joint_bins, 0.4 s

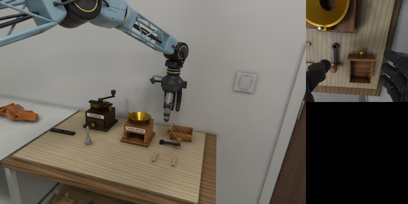R joints -4 67 -19 49 19 67 -35, 964 -60 144, -1 0 -100, 92 39 -1, 106, tips 0 -67 176, 30 62 178, 0 62 178, -30 62 178. Torso joints 626. Camera 142 -557 550, 76 55 -36, 61 -79 6

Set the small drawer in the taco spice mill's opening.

140 153 132 88 126 141 129 143 128 134 128 128 124 128 128 124 128 128 125 128 128
